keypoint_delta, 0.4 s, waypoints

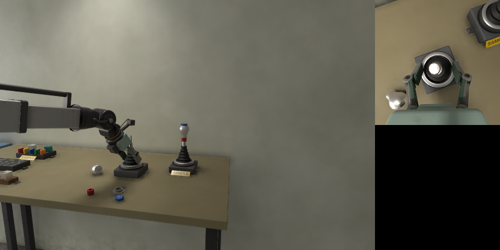R -229 304 912, 29 80 53, 87 0 -49, 66. Camera 368, 0 18 98, 100 -1 0

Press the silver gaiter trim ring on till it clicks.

R500521500
